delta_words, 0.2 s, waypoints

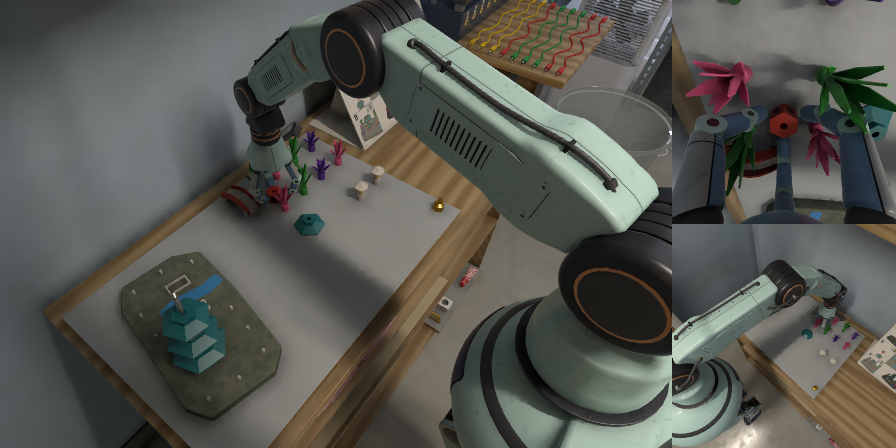R -142 722 735, 0 100 0, 39 0 -92, 43, tips 0 -30 146, 25 15 146, -25 15 147. Base. Camera 1516, 0 75 66, 100 0 0

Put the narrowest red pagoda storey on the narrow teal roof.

R up 1 close 24t500506500i494497500m507496500 B500500501
